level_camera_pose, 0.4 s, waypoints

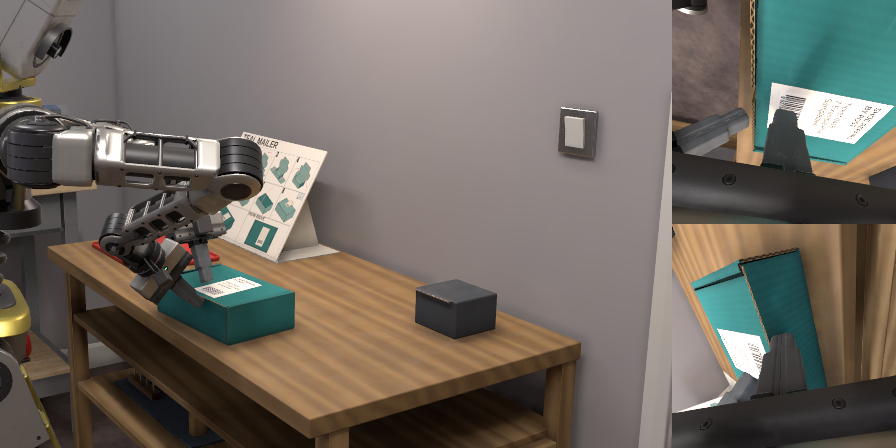R -259 549 1691, 56 71 43, -56 71 -43, 0. L -248 522 1761, 26 91 -34, 80 0 60, 0. Base. Camera 1423, 0 23 97, 100 -1 0
R435637673556571543444571457000 L438631690526591466580500560000 B500500500

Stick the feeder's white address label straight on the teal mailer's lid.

R451628659543580542433560456066 L431622709528591470582493557065
